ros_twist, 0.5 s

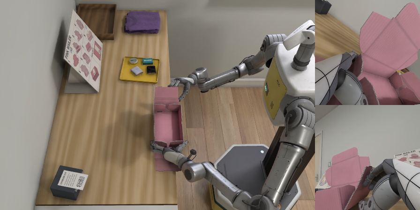R 538 -186 831, 39 85 -36, 75 -7 66, 33, tips 14 25 134, 25 74 135, 6 76 135, -11 77 131. L 581 88 811, -10 -96 -26, -99 8 7, 104, tips 7 23 128, 24 -147 107, 7 -144 111, -11 -31 80. Base. Camera 727 1115 2292, -4 -65 -76, -100 3 3

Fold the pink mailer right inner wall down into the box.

right_twist: {linear: {x: 0.041, y: 0.033, z: 0.033}, angular: {x: -0.77, y: -0.56, z: 0.61}}
right_gripper: {position: 0.035}
right_thumb: {thumb_x: 0.000, thumb_y: 0.000, thumb_z: 0.000}
right_index: {index_x: 0.001, index_y: 0.003, index_z: 0.001}
right_middle: {middle_x: 0.000, middle_y: 0.000, middle_z: 0.000}
right_ring: {ring_x: 0.000, ring_y: 0.000, ring_z: 0.000}
left_twist: {linear: {x: 0.000, y: -0.001, z: 0.000}, angular: {x: 0.00, y: 0.00, z: 0.00}}
left_gripper: {position: 0.104}
left_thumb: {thumb_x: 0.000, thumb_y: 0.000, thumb_z: 0.000}
left_index: {index_x: 0.000, index_y: 0.000, index_z: 0.000}
left_middle: {middle_x: 0.000, middle_y: 0.000, middle_z: 0.000}
left_ring: {ring_x: 0.000, ring_y: 0.000, ring_z: 0.000}
cmd_vel: {linear: {x: 0.000, y: 0.000}, angular: {z: 0.000}}
